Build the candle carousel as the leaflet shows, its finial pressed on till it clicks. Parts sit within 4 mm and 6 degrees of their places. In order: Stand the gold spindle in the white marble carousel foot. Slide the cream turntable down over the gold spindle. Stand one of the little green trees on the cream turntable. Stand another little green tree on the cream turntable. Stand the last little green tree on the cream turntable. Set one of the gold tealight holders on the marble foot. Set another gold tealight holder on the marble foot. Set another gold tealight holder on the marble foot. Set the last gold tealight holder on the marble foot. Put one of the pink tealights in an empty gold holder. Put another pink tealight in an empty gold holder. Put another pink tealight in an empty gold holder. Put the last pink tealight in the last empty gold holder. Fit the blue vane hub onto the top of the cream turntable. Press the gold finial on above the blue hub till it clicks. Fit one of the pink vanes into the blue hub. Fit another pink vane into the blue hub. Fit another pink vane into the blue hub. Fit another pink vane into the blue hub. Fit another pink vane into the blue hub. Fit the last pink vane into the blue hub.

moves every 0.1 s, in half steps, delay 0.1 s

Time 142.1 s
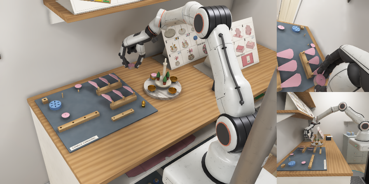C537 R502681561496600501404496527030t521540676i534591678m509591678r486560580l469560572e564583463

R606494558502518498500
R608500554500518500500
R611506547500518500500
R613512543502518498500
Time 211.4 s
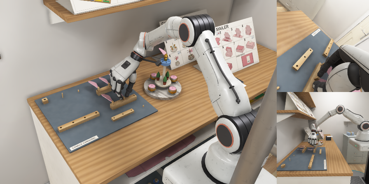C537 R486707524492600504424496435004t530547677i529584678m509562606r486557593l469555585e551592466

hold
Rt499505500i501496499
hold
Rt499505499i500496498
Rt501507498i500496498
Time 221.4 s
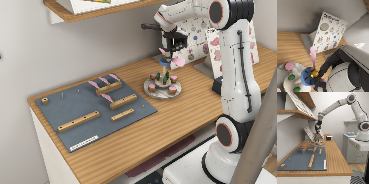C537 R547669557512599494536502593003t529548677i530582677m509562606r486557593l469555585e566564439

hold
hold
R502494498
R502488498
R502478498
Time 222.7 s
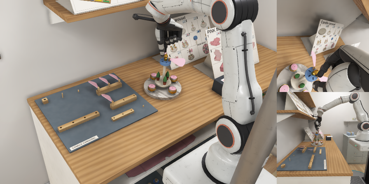C537 R532658548510599495542501591003t529548677i530582677m509562606r486557593l469555585e563562432

R403560475502520504500
R405570489505522506500
R410572501505524508500
R415574510507526507500
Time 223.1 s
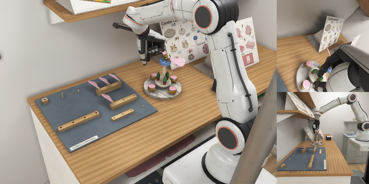C537 R514669545506600497553499585003t529548677i530582677m509562606r486557593l469555585e554567438

R417576518509530507500
R422578522511534509500
R428574527511534509500
R437564530511530507500
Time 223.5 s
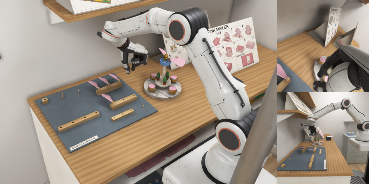C537 R495686549501600502572498570003t529548677i530582677m509562606r486557593l469555585e538583449

R445554531511526505500
R459540530506516503500
R470530525504506504500
R485514515
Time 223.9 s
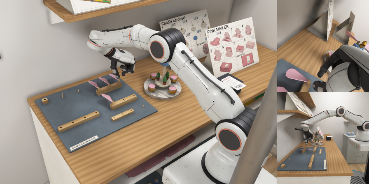C537 R481699557499600508584496554003t529548677i530582677m509562606r486557593l469555585e525607458

R496502504500500502500
hold
hold
hold
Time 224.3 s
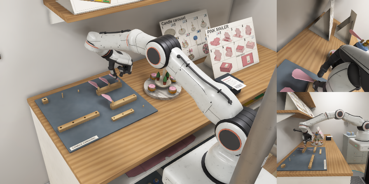C537 R480701558499600508585497553003t529548677i530582677m509562606r486557593l469555585e525609458

hold
hold
R504496500
hold
hold
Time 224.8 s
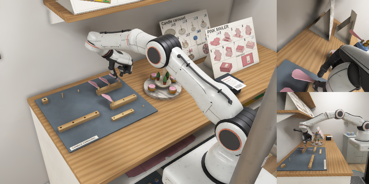C537 R480700558498600509584497553003t529548677i530582677m509562606r486557593l469555585e525608458

hold
R502516500
R502530502
R502532502
R502522500502498502500
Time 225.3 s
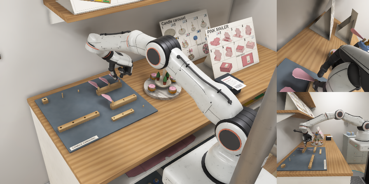C537 R480705558499600508584497553003t529548677i530582677m509562606r486557593l469555585e524611459

hold
R502500498
hold
hold
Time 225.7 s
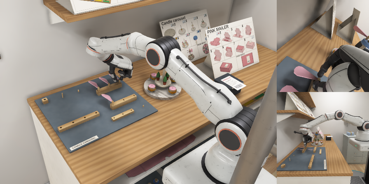C537 R480707558498600509584497554003t529548677i530582677m509562606r486557593l469555585e524611459

hold
Rt499504500i500496499
Rt500507499
Rt500507498i500496498
Rt501508498i500496499
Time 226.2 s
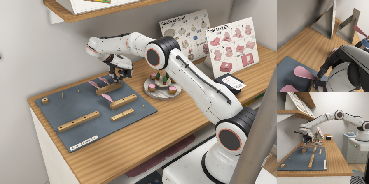C537 R480707558498600509584497554000t529552677i530579676m509562606r486557593l469555585e524611459

Rt502508497
Rt502508497i501496498
Rt502508497i501496498
hold
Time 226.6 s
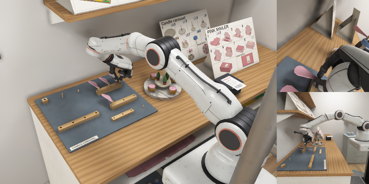C537 R480707558498600509584497554000t530555675i531580676m509562606r486557593l469555585e524611459

Ri499496498
hold
hold
hold
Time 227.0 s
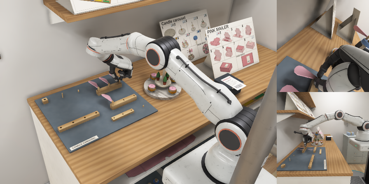C537 R480707558498600509584497554000t530556675i530580675m509562606r486557593l469555585e524611459

R502494500
R502488500
R502482500
R502478500
R504478498
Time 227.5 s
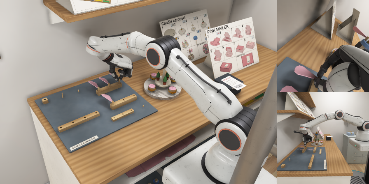C537 R480705558498600509584497554000t530556675i530580675m509562606r486557593l469555585e525609459

R504478498
R502484498
hold
hold
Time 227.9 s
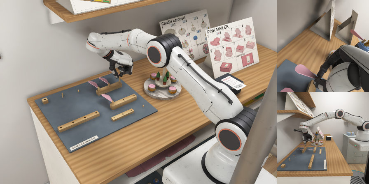C537 R480701558498600509584497554000t530556675i530580675m509562606r486557593l469555585e525608458

hold
R508482499
R516464500500494500500
R528450499500482500500
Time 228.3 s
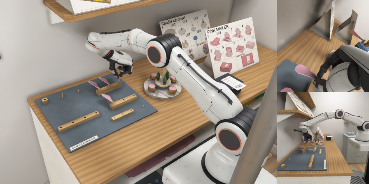C537 R480700558498600509584497554000t530556675i530580675m509562606r486557593l469555585e525607458

R538448498500470500500
R546448498500458500500
R552448497500450502500
R556448495500446502500
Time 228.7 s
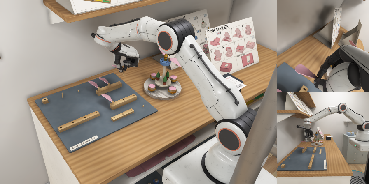C537 R489689558496600509567496574000t530556675i530580675m509562606r486557593l469555585e538584451

R560448496502444502500
R562450498502444502500
R564452498500446502500
R558460498500452502500
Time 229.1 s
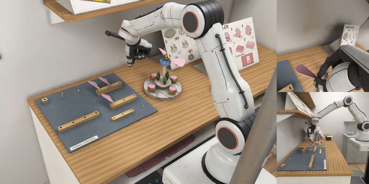C537 R499679558492599507535496594000t530556675i530580675m509562606r486557593l469555585e551572444

R552466499500458502500
R546470500498462502500
R542472500498468502500
R538478500500474502500
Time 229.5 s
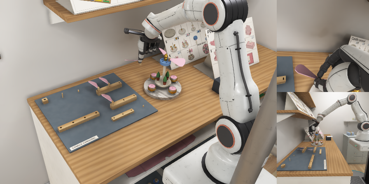C537 R511671557490599504499496600000t530556675i530580675m509562606r486557593l469555585e565564437

R534482501500476502500
R534482501498474502500
R534482501498476502500
R536482501500476502500
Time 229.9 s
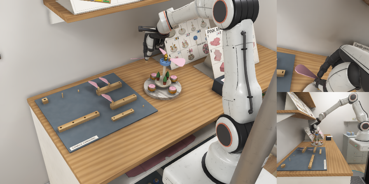C537 R518668557489599502482496598000t530556675i530580675m509562606r486557593l469555585e569562436

R536484499500474502500
R536486499498474502500
R540484500498472502500
R553484503498470502500
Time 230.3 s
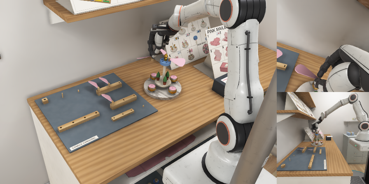C537 R526665557488599500464496593000t530556675i530580675m509562606r486557593l469555585e573562436

R557490505498472502500
R551500505498482502500
R535506505498492502500
R516504500
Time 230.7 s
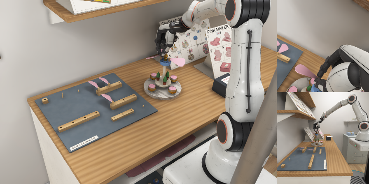C537 R537663558488599497447496584000t530556675i530580675m509562606r486557593l469555585e577563439

hold
hold
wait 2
R500498496
hold
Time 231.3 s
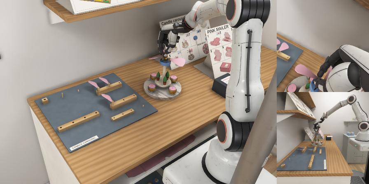C537 R538664558487599496446496584000t530556675i530580675m509562606r486557593l469555585e578563440

R500498496
hold
hold
R500502498500494500500
R500504498498488500500
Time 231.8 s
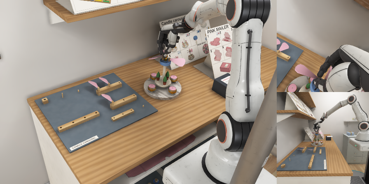C537 R538664558487599496446496584000t530556675i530580675m509562606r486557593l469555585e578563440

R502504500498488500500
R502504500498490500500
R502506500498492500500
R502506500
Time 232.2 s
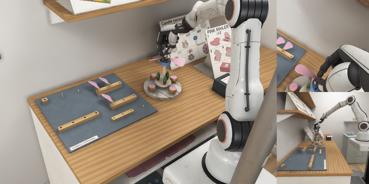C537 R538665558488599494438498579000t530556675i530580675m509562606r486557593l469555585e578565444

R502504498
R500506496500500502500
hold
R502500498500500500500
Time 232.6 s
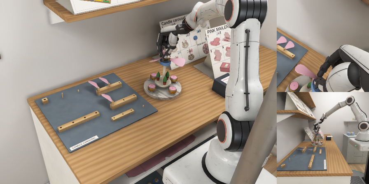C537 R538667558487599493438497578000t530556675i530580675m509562606r486557593l469555585e578566444

hold
hold
R500506498
R500512498
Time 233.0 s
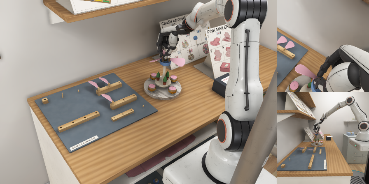C537 R538667558488599493438498578000t530556675i530580675m509562606r486557593l469555585e578566444

R500514496
R500508496
hold
R502500498
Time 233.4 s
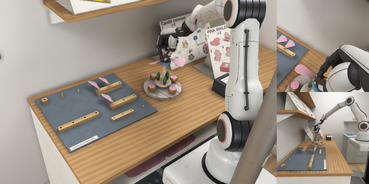C537 R538670558487599493438498578000t530556675i530580675m509562606r486557593l469555585e578566445

hold
hold
Rt503497500i499502500
Rt504498499
Rt504498499i499502500
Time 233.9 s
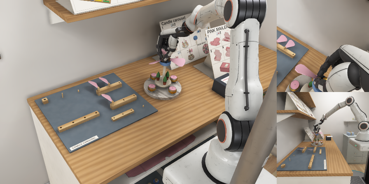C537 R538670558488599493438498578000t533554675i530582675m509562606r486557593l469555585e578566445

Rt502497500i500502500
Rt499498501
Rt498498501i501502500
Rt496498501i500501501
Rt497498501i500498500
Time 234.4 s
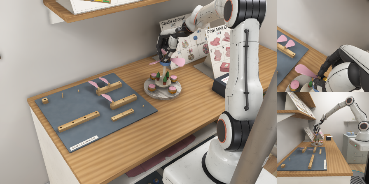C537 R538670558488599493438498578000t533552675i530584675m509562606r486557593l469555585e578566445

Rt497497501i500498500
Ri500498500
Rt499498501i500498500
Rt499498501
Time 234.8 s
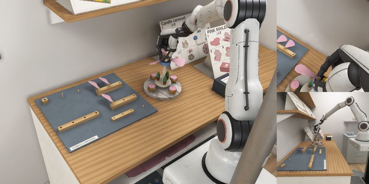C537 R538670558488599493438498578002t530549676i530583676m509562606r486557593l469555585e578566445

Ri500498500
hold
hold
R500494498i500501501
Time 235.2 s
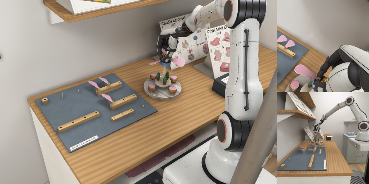C537 R538670558488599493438498578003t529547677i530581676m509562606r486557593l469555585e578566445

R500488498
R500478498i500501501
R500468496i500502501
R491458495500502500500
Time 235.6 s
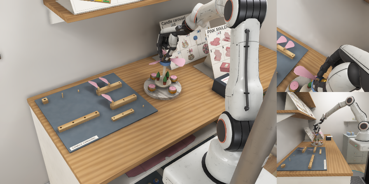C537 R538667558488599493438498578003t529547677i530582677m509562606r486557593l469555585e578566445

R479454492500506500500i500502501
R458464486500514500500
R442482480500522500500
R434500478500530500500
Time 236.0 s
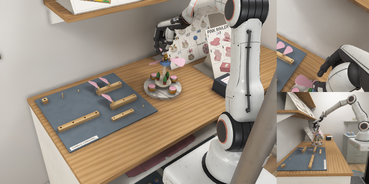C537 R530659556486599494446498584005t529547677i530584678m509562606r486557593l469555585e576563438

R438510480500534500500
R444514479500532502500
R450514481500528502500
R456514484502526500500
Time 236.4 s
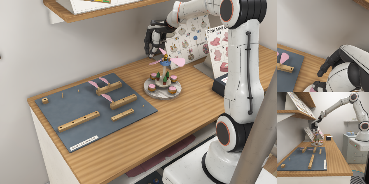C537 R517662553484599497468498595005t529547677i530584678m509562606r486557593l469555585e571561433

R459514488502524500500
R458514486500524500500
R460516486500526502500
R460518486500526502500
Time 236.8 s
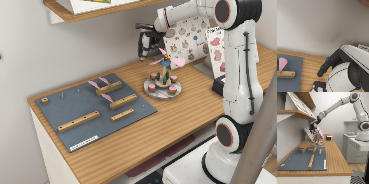C537 R508666551483599500486498599005t529547677i530584678m509562606r486557593l469555585e567561432

R460520486500524500500
R461518488502524500500
R458520486502528500500
R448526485500534500500
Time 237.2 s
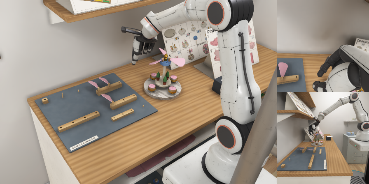C537 R499670548483599503505497600005t529547677i530584678m509562606r486557593l469555585e561563433

R442532484500538502500
R436538480502544502500
R428544479502550502500
R421548477502554500500
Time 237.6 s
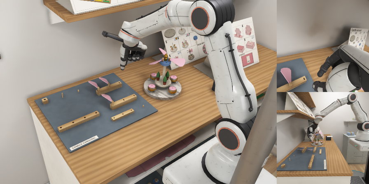C537 R487677545483598509532497595005t529547677i530584678m509562606r486557593l469555585e553567436

R421552477502556500500
R424552479502554500500
R428552481500552500500
R432552481500546502500
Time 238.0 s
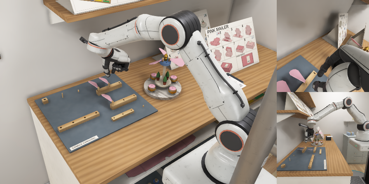C537 R468689542489598517571496570005t529547677i530584678m509562606r486557593l469555585e528587443

R436552480500538502500
R446546485500526500500
R459538488498512500500
R475524492498504502500
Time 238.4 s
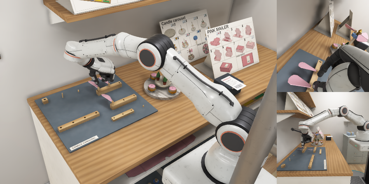C537 R456699538493598519584496554005t529547677i530584678m509562606r486557593l469555585e515607446

hold
R500498500
hold
hold
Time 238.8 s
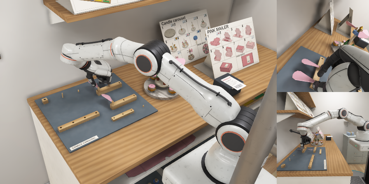C537 R454701538492598519584497554005t529547677i530584678m509562606r486557593l469555585e515609447

R504508502
R502524504500500502500
R502532504
R502526500
R504512498
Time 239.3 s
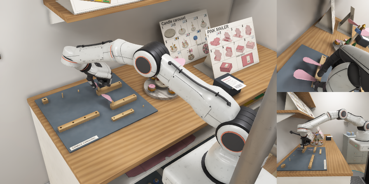C537 R454706539491598519584497554005t529547677i530584678m509562606r486557593l469555585e514612448

hold
R502498500
hold
hold
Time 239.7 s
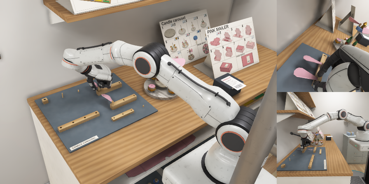C537 R454707539491598519584497554005t529547677i530584678m509562606r486557593l469555585e514612447

hold
R504498500
R504498502
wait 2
R504498500t500502500
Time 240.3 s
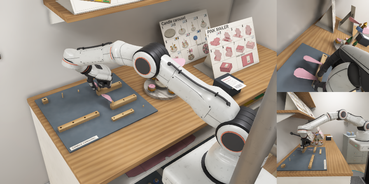C537 R454707539491598519584497554005t529547677i530584678m509562606r486557593l469555585e514612448

Rt500507499i501496499
hold
Rt500507499i500496499
Rt500507498i499496498
Rt501508498i499496499
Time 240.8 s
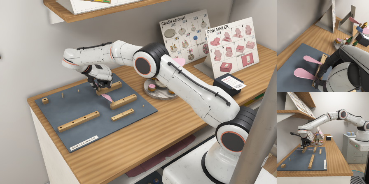C537 R454707539491598519584497554000t529554676i531581677m509562606r486557593l469555585e514612448

Rt502508497i500496498
hold
Ri500495498
Rt501506498
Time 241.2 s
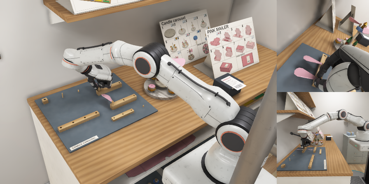C537 R454707539491598519584497554000t530556676i531580677m509562606r486557593l469555585e514612448

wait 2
R504492500
R504488500
R502482500
R502482500t504504499
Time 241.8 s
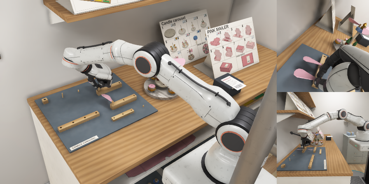C537 R454705539491598519584497554000t530559675i530577676m509562606r486557593l469555585e514611447

R502478500
R504476500t503503499
R504484498t501503499
hold
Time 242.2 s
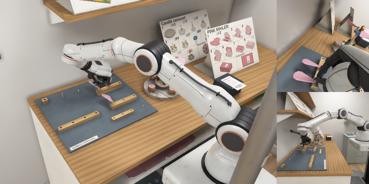C537 R454701539491598519584497554000t532559675i530578676m509562606r486557593l469555585e515609447

R502498500
hold
Rt498493502i500504502
hold
